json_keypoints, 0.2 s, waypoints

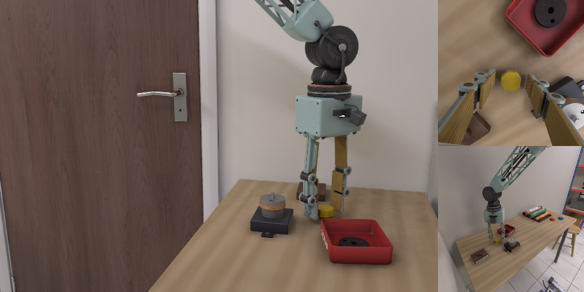R 900 425 37, 0 0 -100, -69 -73 0, 64. Camera 938 -532 391, -27 93 -23, 96 28 -1
{"arm": {"points": [899.7, 425.8, 157.4, 928.9, 456.0, 37.4, 870.8, 394.9, 37.5]}}

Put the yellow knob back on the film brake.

{"arm": {"points": [899.5, 425.7, 157.5, 917.2, 443.7, 37.5, 882.5, 407.2, 37.5]}}
